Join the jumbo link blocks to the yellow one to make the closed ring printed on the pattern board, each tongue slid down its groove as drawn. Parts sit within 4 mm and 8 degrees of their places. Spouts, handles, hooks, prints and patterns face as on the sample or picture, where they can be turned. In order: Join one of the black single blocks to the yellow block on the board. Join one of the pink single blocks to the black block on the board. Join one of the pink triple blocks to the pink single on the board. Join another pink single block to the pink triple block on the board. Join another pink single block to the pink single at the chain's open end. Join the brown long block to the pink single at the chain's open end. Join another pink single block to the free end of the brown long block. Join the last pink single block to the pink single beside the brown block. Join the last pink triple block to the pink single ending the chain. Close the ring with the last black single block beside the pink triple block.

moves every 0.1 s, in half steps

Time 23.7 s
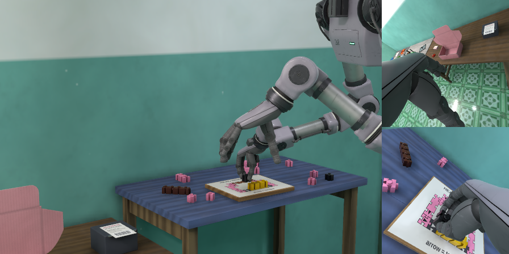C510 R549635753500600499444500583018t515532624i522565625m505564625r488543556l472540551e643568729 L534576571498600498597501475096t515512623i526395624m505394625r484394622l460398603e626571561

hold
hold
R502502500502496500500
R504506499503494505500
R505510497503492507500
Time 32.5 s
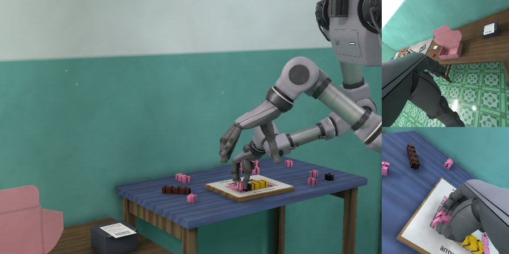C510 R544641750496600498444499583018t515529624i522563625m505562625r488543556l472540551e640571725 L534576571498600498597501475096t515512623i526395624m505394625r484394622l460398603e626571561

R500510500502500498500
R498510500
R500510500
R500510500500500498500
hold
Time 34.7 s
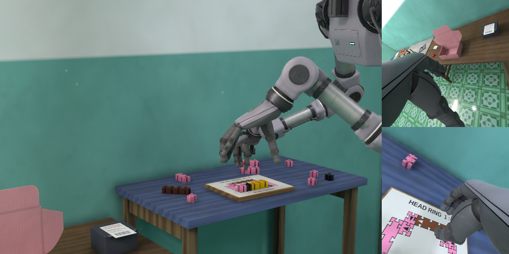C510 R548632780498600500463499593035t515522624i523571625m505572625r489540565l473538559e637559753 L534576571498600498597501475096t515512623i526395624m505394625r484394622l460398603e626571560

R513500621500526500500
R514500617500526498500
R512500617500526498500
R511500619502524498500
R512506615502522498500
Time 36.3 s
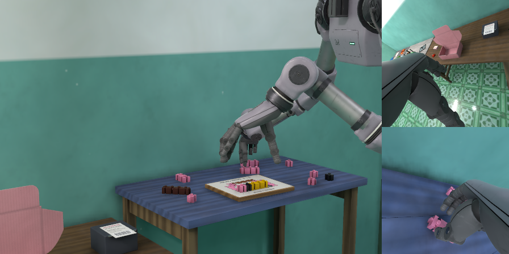C510 R555641831500600500499500600035t515522624i523571625m505572625r489540566l473538559e615554764 L534576571498600498597501475096t515512623i526395624m505394625r484394622l460398603e626571561

R498524500
R500528498
R500524500t500502500i500498500m500498500
R500518500t500505500i500495500m500495500
R500510500t500505500i499495500
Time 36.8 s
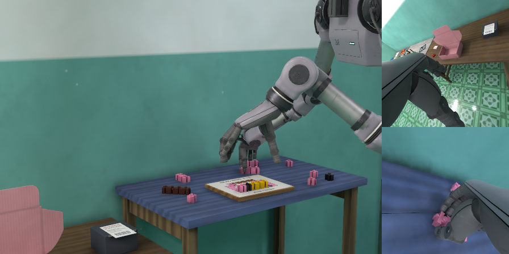C510 R554648831500600500499500600029t515525624i522568625m505569625r489540566l473538559e610558760 L534576571498600498597501475096t515512623i526395624m505394625r484394622l460398603e626571561

Rt500505500i499495500m500495500
Rt500504500i499495500m500495500
Rt500504500i499494500m500495500
Rt500499500i500499500m500498500
Rt502514496i499493498m500495498r500500499l500500499
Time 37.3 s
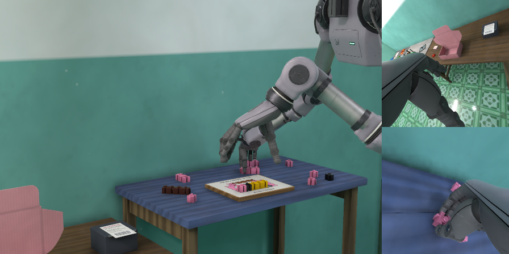C510 R554648831500600500499500600022t514526625i522564626m505564626r489540566l473538559e609558759 L534576571498600498597501475096t515512623i526395624m505394625r484394622l460398603e626571561

Rt503528490i499487495m500489495r500500497l500500497
R500498500t505537484i499482493m500484492
R500482500500498500500r500500497l500500498
R500460498500494500500i498481492m500483492r500500497l500500498
R498434488500474500500l500500498
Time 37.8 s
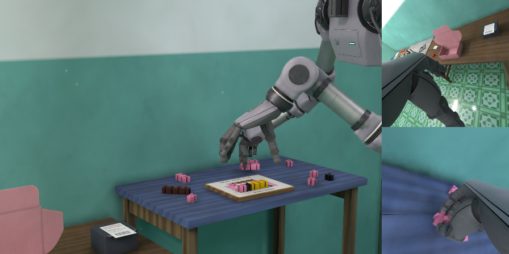C510 R554642830499600500495500600018t515530624i522563625m505563625r489540561l473538555e614556762 L534576571498600498597501475096t515512623i526395624m505394625r484394622l460398603e626571560

R493420467500450500500r500500497l500500498
R491436438498438500500
R486460413498432500500r500501497l500501498
R485482405498430500500
R485496405498428500500
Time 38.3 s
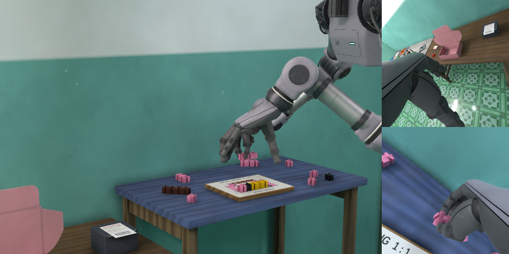C510 R551629810500600501439500579018t515530624i522563625m505563625r488541557l473539553e633537775 L534576571499600498597501475096t515512623i526395624m505394625r484394622l460398603e626571560

R485500409498426500500r500501499l500501498
R484500411498428500500
R484500413498428502500
R486500411498428502500
R487500409500426500500
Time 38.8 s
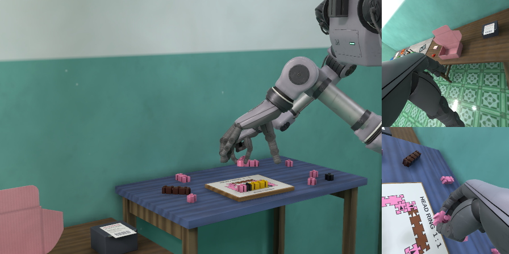C510 R547630786501600500403500523018t515530624i522563625m505563625r488542556l472539551e638535775 L534576571499600498597501475096t515512623i526395624m505394625r484394622l460398603e626571561

R485500409500428500500
R483500409498430500500
R483502409498432500500
R483510407498434500500
R485518409498440500500
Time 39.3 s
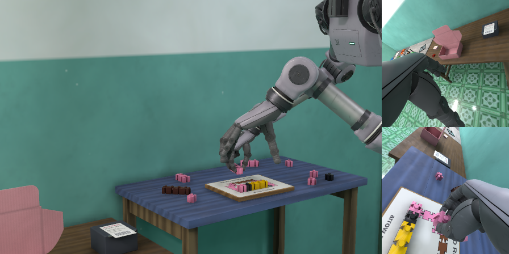C510 R543631764501600501406501467018t515530624i522563625m505563625r488542556l472539551e635540773 L534576571498600498597501475096t515512623i526395624m505394625r484394622l460398603e626571561

R488524432498454502500
R493526467498472502500
R497518490500486500500
hold
hold
hold
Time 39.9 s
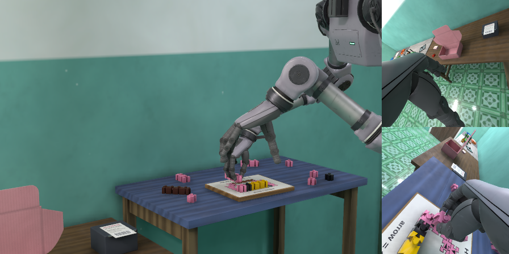C510 R541636754500600500417500445018t515530624i522563625m505563625r488542556l472539551e632548767 L534576571498600498597501475096t515512623i526395624m505394625r484394622l460398603e626571561

R498502500
R500508500500500502500
R502510500501498504500
R502510500
R500510500
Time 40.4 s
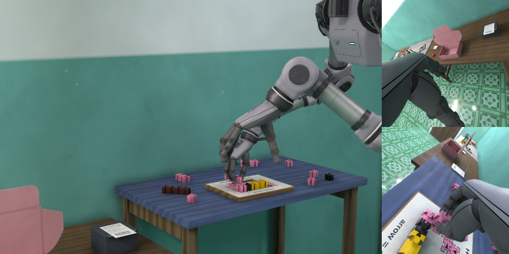C510 R542637754498600501417499444018t515530624i522563625m505563625r488542556l472539551e632550766 L534576571499600498597501475096t515512623i526395624m505394625r484394622l460398603e626571561

R500510500
R500508498
R500508498502500502500
R502510500
R502510500500500500500
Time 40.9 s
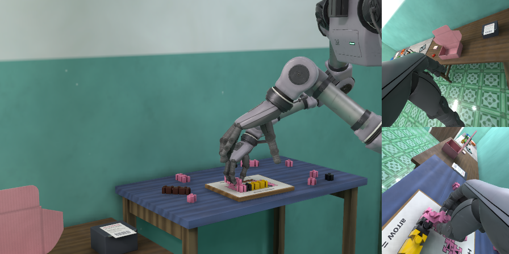C510 R541639754497600502417499444018t514530624i522563625m505563625r488542556l472539551e632551764 L534576571498600498597501475096t515512623i526395624m505394625r484394622l460398603e626571561

R500512500
R500514500
R500514500
R502514500498500500500
R502516500
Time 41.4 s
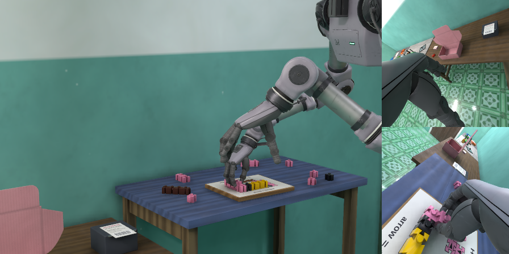C510 R541642754498600501417498444018t514530624i522563625m505563625r488542556l472539551e631553763 L534576572498600498597501475096t515512623i526395624m505394625r484394622l460398603e626571561

R500516500498500498500
R500514498
hold
hold
hold
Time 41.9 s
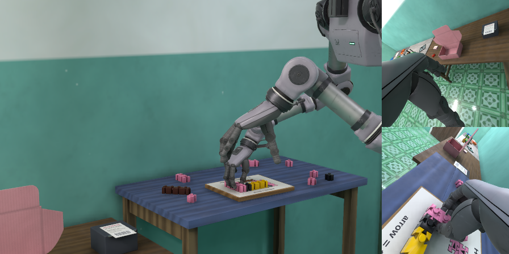C510 R541644754499600500417499444018t514530624i522563625m505563625r488542556l472539551e630554762 L534576572498600498597501475096t515512623i526395624m505394625r484394622l460398603e626571561

R500502500t504530488i499484495m500486494r500501499l500501500
Rt502513496i499493498m500494497
R500500500t500499500i500500499m500499500r500499500l500499500
Ri500501500m500501500r500499501l500499500
R500498500
R500494500t500500499i500501500m500501500
R500480500t500499500i500502500m500502500
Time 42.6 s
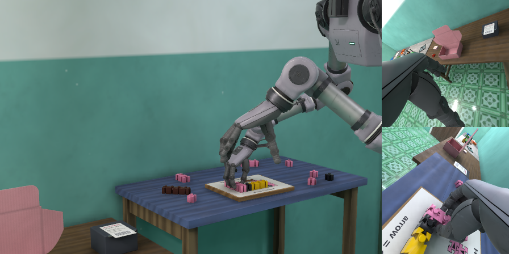C510 R541643754499600500417499444023t514527624i522565625m505565625r488542556l472539551e630554762 L534576571498600498597501475096t515512623i526395624m505394625r484394622l460398603e626571560

R498466500500502500500t500494500i501506500m500506500r500499502l500500502
R483458493500514500500t501494500i501506500m500507500r500499505l500499504
R464456483500528500500t501496500i500504500m500504500r500498506l501498505
R436466467500544500500r500499506l500499505
R415480458500558500500r500500504l500500504
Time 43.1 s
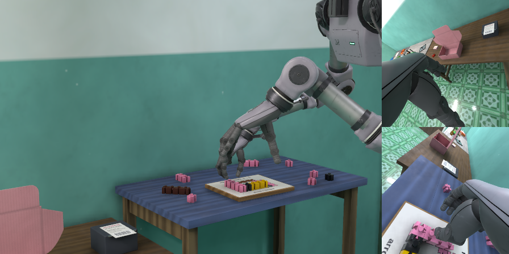C510 R536634752499600500410499457035t515521624i523571625m505571625r489540562l473538555e631555760 L534576572498600498597501475096t515512623i526395624m505394625r484394622l460398603e626571561

R404492450500564500500t500501500r500500503l500500503
R402500452500566500500
R404506452500568500500
R406512452500566498500
R421526458500554498500
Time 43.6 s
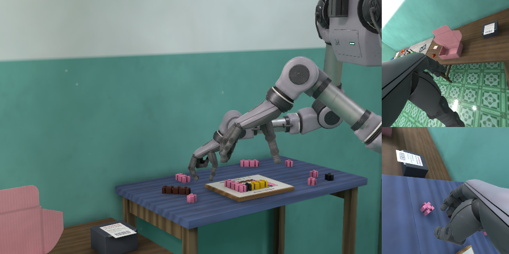C510 R508633739500600499402500522034t515522624i523571625m505571625r489540566l473537559e612575726 L534576571498600498597501475096t515512623i526395624m505394625r484394622l460398603e626571561

R440536467502542500500
R469538479502528500500
R485532490500516500500
R496520497500508500500
hold
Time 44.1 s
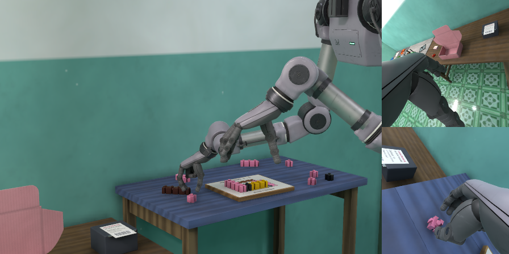C510 R499641734500600500410500544034t515522624i523571625m505571625r489540566l473537559e601576714 L534576571498600498597501475096t515512623i526395624m505394625r484394622l460398603e626571561

hold
hold
R500512500
R502524500
R500528500
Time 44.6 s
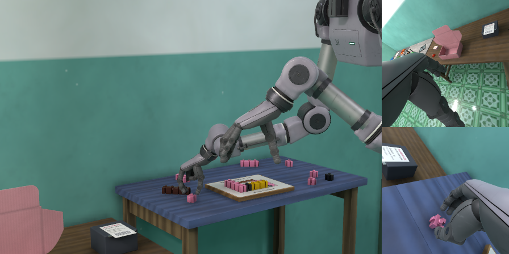C510 R499643734500600500410500545034t515522624i523571625m505571625r489540566l473537559e600576714 L534576571498600498597501475096t515512623i526395624m505394625r484394622l460398603e626571561

R500526502t500501500i500498500m500498500
R500518502t500504500i500495500m500495500
R500510500m500495500
R500504500t500503500i500495500m500495500
Rt500503500i500495500m500495500
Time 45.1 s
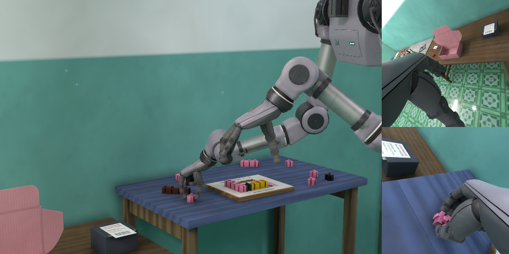C510 R499648734500600500410500544026t515526624i522567625m505567625r489540566l473537559e599576714 L534576571498600498597501475096t515512623i526395624m505394625r484394622l460398603e626571561

Rt500503500i500495500m500495500
Rt500499500i500495500m500495500
Rt500507499i500496499m500497499
Rt502522493i499491496m500492495r500500498l500500498
R500498500t504535486i499486494m500487493r500500497
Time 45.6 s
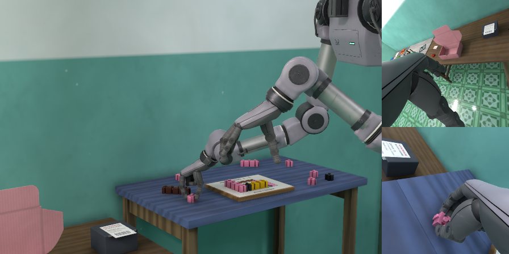C510 R499648734500600500410500544020t515527624i522562625m505562625r489540565l473538559e599576714 L534576571498600498597501475096t515512623i526395624m505394625r484394622l460398603e626571561

R500482500t504535485i499484493m500485492r500500497l500500497
R502462502500502500500i499482493m500484492r500500497
R511440510500510500500r500500497l500500498
R521426519500516500500r500500497l500500498
R541436536500520500500r500500497l500500498
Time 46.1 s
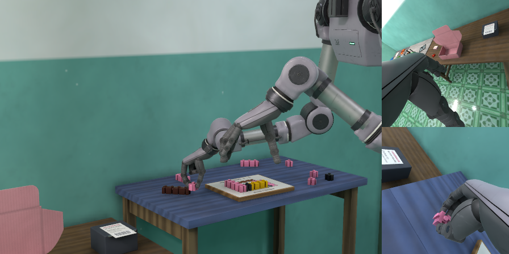C510 R501638736500600500413500549018t515529624i522563625m505562625r489540561l473538555e604577716 L534576571498600498597501475096t515512623i526395624m505394625r484394622l460398603e626571560

R559456553500524498500
R577478568500528498500r500501498l500501498
R590492577500532500500
R593500582500532500500
R591502582500532500500r500501499l500501499
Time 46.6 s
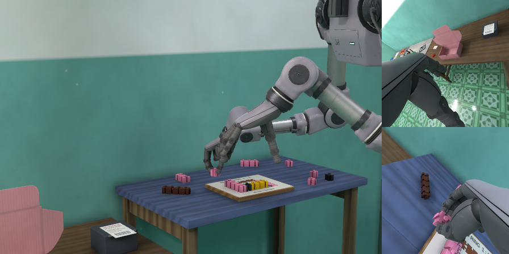C510 R521630752500600500428500569018t515529624i522563625m505562625r488541557l473538552e622573732 L534576571499600498597501475096t515512623i526395624m505394625r484394622l460398603e626571560

R584512577500528498500
R572522563500522498500
R545528539502516500500r500501499l500501499
R521528519502510500500
R507518505
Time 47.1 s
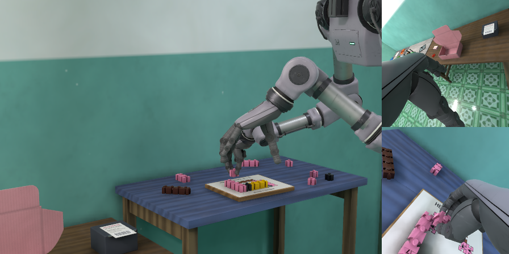C510 R539635768500600500445500583018t515529624i522563625m505562625r488542556l472540551e633566742 L534576571499600498597501475096t515512623i526395624m505394625r484394622l460398603e626571560

hold
hold
hold
R498500500
R498504500500496498500
R498510500500492498500
